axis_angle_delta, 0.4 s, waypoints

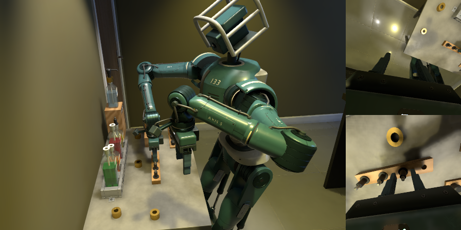R 353 -105 49, 0 0 -100, -17 -99 0, 38. L 337 344 327, 0 0 -100, 0 -100 0, 68. Base. Camera 516 990 821, -21 -87 -45, -97 25 -3

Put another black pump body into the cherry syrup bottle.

right position: 0.0 0.0 -0.7; rotation: -0.36 -0.10 0.93 0.4
left position: 0.0 0.0 0.0
base: 0.0 0.0 0.0
